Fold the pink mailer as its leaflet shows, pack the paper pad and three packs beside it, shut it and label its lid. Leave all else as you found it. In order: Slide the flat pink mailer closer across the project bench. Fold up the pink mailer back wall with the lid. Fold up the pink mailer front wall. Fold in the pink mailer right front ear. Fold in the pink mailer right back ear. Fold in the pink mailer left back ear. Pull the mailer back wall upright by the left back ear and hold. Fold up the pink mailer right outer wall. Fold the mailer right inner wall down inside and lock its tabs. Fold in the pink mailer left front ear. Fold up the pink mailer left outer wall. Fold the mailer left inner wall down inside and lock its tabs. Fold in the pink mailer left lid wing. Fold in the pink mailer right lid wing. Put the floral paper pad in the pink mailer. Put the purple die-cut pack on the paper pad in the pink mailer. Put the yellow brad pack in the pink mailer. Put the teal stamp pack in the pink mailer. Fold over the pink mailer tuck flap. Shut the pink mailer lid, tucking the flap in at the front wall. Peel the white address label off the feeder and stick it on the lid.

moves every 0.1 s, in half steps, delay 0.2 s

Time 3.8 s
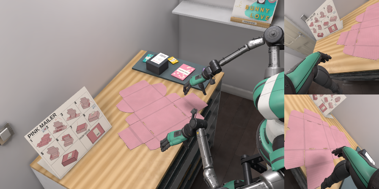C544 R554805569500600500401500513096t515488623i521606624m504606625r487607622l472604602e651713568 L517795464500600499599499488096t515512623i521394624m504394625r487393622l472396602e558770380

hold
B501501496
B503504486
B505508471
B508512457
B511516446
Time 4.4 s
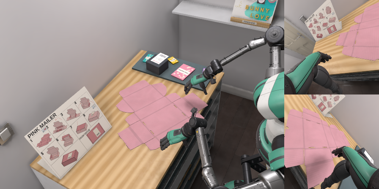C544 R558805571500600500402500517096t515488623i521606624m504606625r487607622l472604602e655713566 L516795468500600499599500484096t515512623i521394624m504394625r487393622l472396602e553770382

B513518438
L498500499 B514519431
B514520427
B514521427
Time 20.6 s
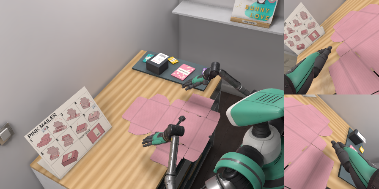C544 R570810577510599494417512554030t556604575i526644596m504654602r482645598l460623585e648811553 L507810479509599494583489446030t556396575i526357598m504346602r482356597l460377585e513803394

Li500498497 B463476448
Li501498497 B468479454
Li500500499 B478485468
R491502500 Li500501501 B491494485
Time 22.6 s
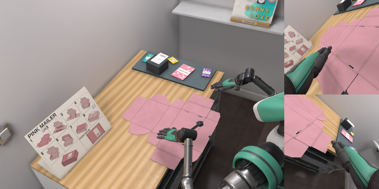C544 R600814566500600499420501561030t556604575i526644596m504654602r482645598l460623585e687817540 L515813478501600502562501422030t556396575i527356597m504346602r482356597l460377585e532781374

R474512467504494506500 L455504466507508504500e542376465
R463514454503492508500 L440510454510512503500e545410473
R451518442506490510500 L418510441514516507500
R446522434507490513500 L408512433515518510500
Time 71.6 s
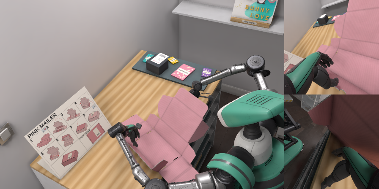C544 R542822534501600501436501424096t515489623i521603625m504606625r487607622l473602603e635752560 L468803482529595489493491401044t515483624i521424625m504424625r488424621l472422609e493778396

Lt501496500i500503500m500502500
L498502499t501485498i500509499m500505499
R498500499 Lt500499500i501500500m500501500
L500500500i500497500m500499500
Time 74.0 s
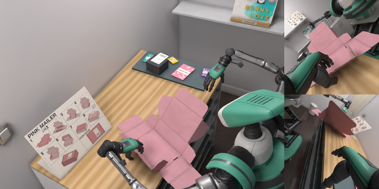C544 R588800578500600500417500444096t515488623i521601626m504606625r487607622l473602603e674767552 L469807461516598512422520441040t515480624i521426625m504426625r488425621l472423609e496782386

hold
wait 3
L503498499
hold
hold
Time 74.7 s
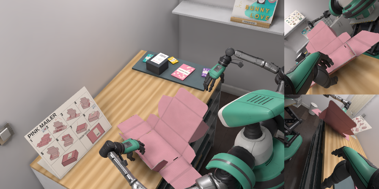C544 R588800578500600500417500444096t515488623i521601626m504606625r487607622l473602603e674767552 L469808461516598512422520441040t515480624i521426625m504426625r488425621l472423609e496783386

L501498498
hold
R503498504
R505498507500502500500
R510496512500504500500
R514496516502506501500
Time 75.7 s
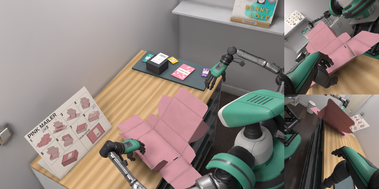C544 R592799583499600501413500450096t515488623i521601626m504606625r487607622l473602603e676769551 L470807461516598512422520441040t515480624i521426625m504426625r488425621l472423609e496783386

R524498528499512502500
R524500528499512502500e507520495
R524502528499510502500e506516496
R520504526498510504500e504512496
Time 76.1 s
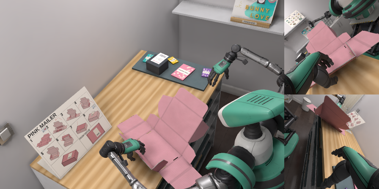C544 R597799588498600501410499457096t515488623i521601626m504606625r487607622l473602603e678772550 L470807461516598512422520441040t515480624i521426625m504426625r488425621l472423609e496783386

R515502523498510504500e502506496
R510506521496508503500e487540507 Le502500501
R502508519496506503500e478546512
R491510518496504503500e470552514
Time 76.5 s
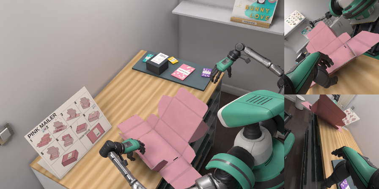C544 R601800594496600499407496463096t515488623i521601626m504606625r487607622l473602603e679775549 L470807461516598512422520441040t515480624i521426625m504426625r488425621l472423609e496783386

R479514519495502502500e461550519
R472508515e458536521
R471502512497498501500e461522520
R473496509500498500500e468512515
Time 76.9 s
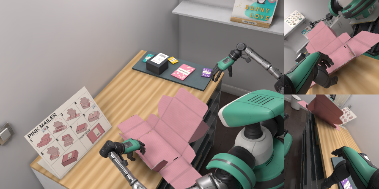C544 R599802596495600496406493465096t515488623i521601626m504606625r487607622l473602603e673783552 L470808461516598512422520441040t515480624i521426625m504426625r488425621l472423609e496783386

R475494505500498500500e470506514
R473488504501496498500e469504513
R471488503e468500515
R471486503504496497500e471496512
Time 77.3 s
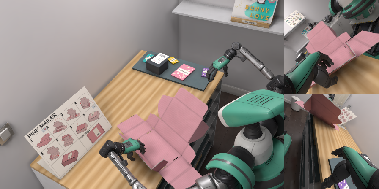C544 R592801598495600495407494463096t515488623i521601626m504606625r487607622l473602603e666785555 L470807461516598512422520441040t515480624i521426625m504426625r488425621l472423609e496783386

R474486503504496497500e474492512
R477484502504496497500e475492510
R479484501504498497500e478492509
R482486500504498497500e484492505
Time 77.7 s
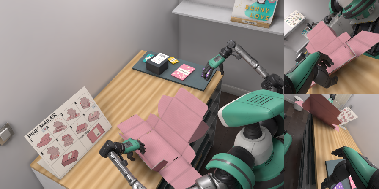C544 R586799599498600497408497460096t515488623i521601626m504606625r487607622l473602603e659784558 L470807461516598512422520441040t515480624i521426625m504426625r488425621l472423609e496783386

R487490500504498497500e487492504
R490490502503498499500e489494504
R493492501
hold
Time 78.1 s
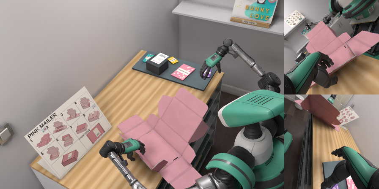C544 R583796599500600499409500458096t515488623i521601626m504606625r487607622l473602603e656782559 L470807461516598512422520441040t515480624i521426625m504426625r488425621l472423609e496783386

hold
hold
L505514507t500495500i500505500m500505500r500505500l500505500
L510530516503500499500t500492500i500507500m500508500r500508500l500507500
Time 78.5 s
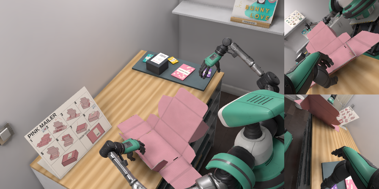C544 R582795599500600499409500458096t515488623i521601626m504606625r487607622l473602603e656782560 L470807461516598512422520441040t515480624i521426625m504426625r488425621l472423609e496783386

L513536518t500492500i500508500m500508500r500508500l500508500
L515532514t501494499i500503500m500501500r500506500l500506500
L515528510t501500500i500501500m500502500r500501500l500502500
R501498498 L513526509t500497500i500504500m500504500r500503500l500503500
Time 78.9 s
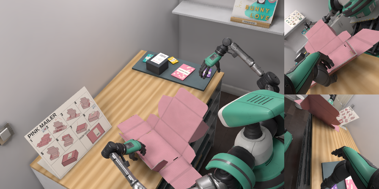C544 R582795599500600499409500458096t515488623i521601626m504606625r487607622l473602603e656782560 L472814464517598513422521441024t515473624i521433625m504434625r488433621l472431609e496786386

L508516506l500503500e500498496
L504506502i500502500m500501500
Lt501488497i500506498m500503499
Lt500497500i500504500m500503500r500503500l500503500
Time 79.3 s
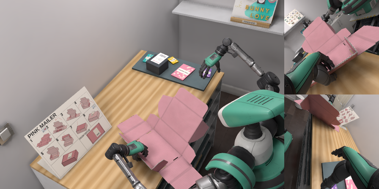C544 R582795599500600500409500458096t515488623i521601626m504606625r487607622l473602603e656782560 L474818466517598513422521441018t515469624i521437625m504437625r488436621l472435609e497786385

Lt500499501m500505500r500505500l500505500
Lt499501502i500502501m500504501r500505500l500505500
Lt500498500i500504500m500505500r500505500l500506500
Lt500495500i500505500m500505500r500505500l500506500
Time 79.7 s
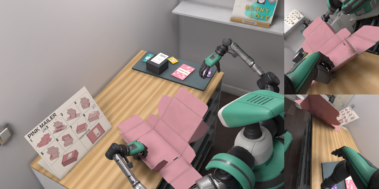C544 R582795599500600500409500458096t515488623i521601626m504606625r487607622l473602603e656782560 L474818466517598513422521441010t515465624i521441625m504441625r488440622l472439609e497786385

Lt500495500i500505500m500506500r500505500l500506500
Li500505500m500500499r500505500
Lt500494497i500504498m500502498r500505500l500504500
Lt502484493i499508496m500505497r500502499
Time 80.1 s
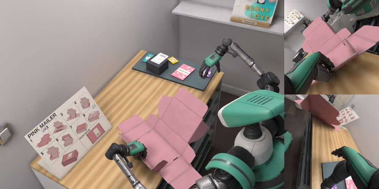C544 R582795599500600500409500458096t515488623i521601626m504606625r487607622l473602603e656782560 L474818466517598513422521441002t515462625i521445626m504445626r488446622l472446609e497786385

Lt503476489i499512494m500507497r501504498
Lt503476490i499512495r501504498
Lt503477490r501503499
hold
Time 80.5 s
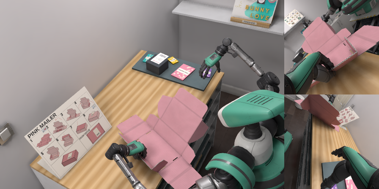C544 R582795599500600499409500458096t515488623i521601626m504606625r487607622l473602603e656782560 L474818466517598514422522441000t515460624i521447625m504447625r488448622l472449610e497786385

hold
Lr500504498
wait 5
L517500515498494499500
L534500531498488499500
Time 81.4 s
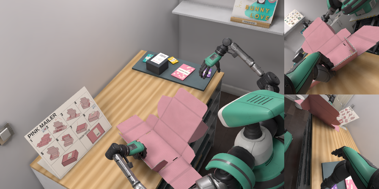C544 R582795599500600499409500458096t515488623i521601626m504606625r487607622l473602603e656782560 L474818466517598513422522441000t515460624i521447625m503447625r487448621l472449609e497786385

L541502539500486500500
L542504541500486500500
L543504540500486500500
L543504540500486500500
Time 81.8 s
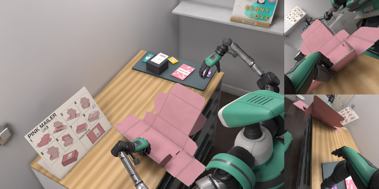C544 R582795599500600500409500458096t515488623i521601626m504606625r487607622l473602603e656782560 L482818473515598514428521434000t516460623i521446625m503447624r488449621l472449610e497787383

L541504539500484500500
L541504539501480498500
L539504538501478498500
L537504537500474500500t501478490i499513494m501504499r500501500
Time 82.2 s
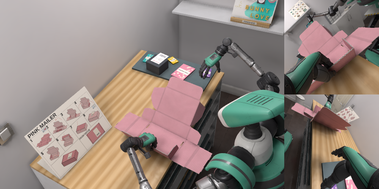C544 R582795599500600500409500458096t515488623i521601626m504606625r487607622l473602603e656782560 L490818481513598516436521426000t516460623i521446625m503448624r488450621l472449610e498788382

L536504536500472500500e502492492
L534504535500472500500
L532504534500472500500
L532506534501472498500
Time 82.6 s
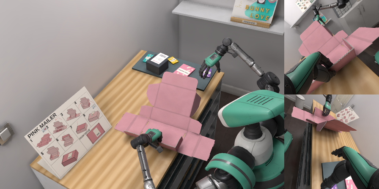C544 R582795599500600500409500458096t515488623i521601626m504606625r487607622l473602603e656782560 L497818489509598518452520415000t515459623i520446625m504447625r487449621l472449610e498787381

L532504534501472498500
L534506535500472500500r501503499
L533506537500472500500
L532508534499472497500
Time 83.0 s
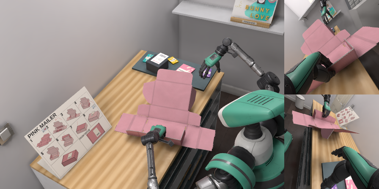C544 R582795599500600500409500458096t515488623i521601626m504606625r487607622l473602603e656782560 L503817496505598520471521407000t515460623i520447625m504447625r487448622l472448610e498786382

L528508530499472497500
L522506522501472498500
L520506517500472500500
L523506516500472500500t503478490i500511495r501506497
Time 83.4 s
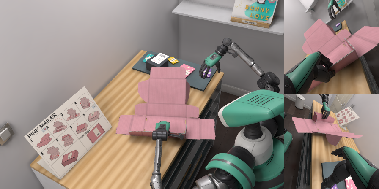C544 R582795599500600500409500458096t515488623i521601626m504606625r487607622l473602603e656782560 L508817502501598521490521403000t514460623i520447624m504447625r488447622l472448610e497787385

L526506515501470498500e495502518
L528506512499470497500
L530506511498472499500t504477490i500509496r500506497l501502499
L529504513500470500500
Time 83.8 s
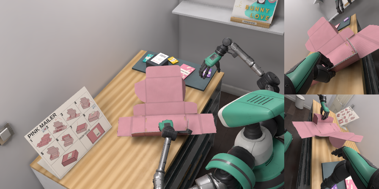C544 R582795599500600500409500458096t515488623i521601626m504606625r487607622l473602603e656782560 L513818505496598521513521403000t514461624i520448624m504447625r488447622l472448610e496787389

L529504513501470498500
L529504513499470497500
L530504511498470499500
L533504510500470500500
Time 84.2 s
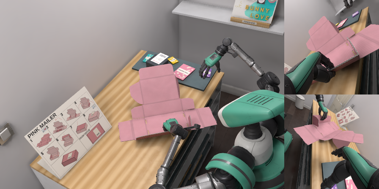C544 R582795599500600500409500458096t515488623i521601626m504606625r487607622l473602603e656782560 L518818507493598520530521407000t514461624i520448624m504446625r487446622l472448610e495790397

L537504507500470500500i500508497r502507497l500502499
L539504502498470499500
L541504498498470499500
L541504498499470497500
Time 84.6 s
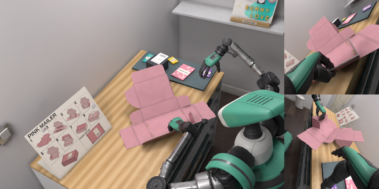C544 R582795599500600500409500458096t515488623i521601626m504606625r487607622l473602603e656782560 L526818509488598518549522415000t515461624i521448625m504446625r487447622l472449609e496793409

L542502497499470497500e514506565
L546504494498470499500
L547504492498470499500
L547504492498472499500e526506569
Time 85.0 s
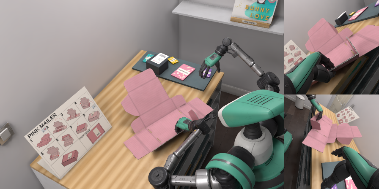C544 R582795599500600500409500458096t515488623i521601626m504606625r487607622l473602603e656782560 L535818508484598515568522430000t515461624i521447625m504446625r488448621l472450609e499795423

L547502490498474499500e514458570
L549502487498476499500e503392569
L547504481498478499500t503477490i499511495r500504498l501500500e509370563
L541504476498482499500e519392550
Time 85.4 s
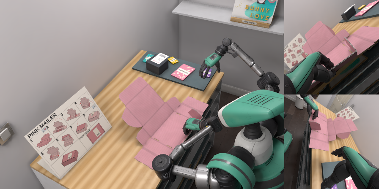C544 R582795599500600500409500458096t515488623i521601626m504606625r487607622l473602603e656782560 L544818506482598512578522442000t516460624i521446625m504447625r488449621l472450609e502785437

L525502481498490499500e515440528
Le506482510
L501502498
L500502500499500497500
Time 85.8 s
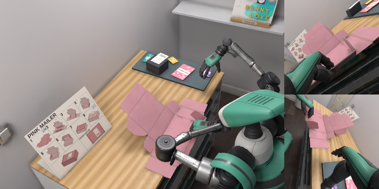C544 R582795599500600499409500458096t515488623i521601626m504606625r487607622l473602603e656782560 L550818502480597510583523449000t516460624i522446625m504447625r487449621l473450609e505770444

hold
L503502499
L504502496499504497500e498494495
L505502491499508497500e497484492
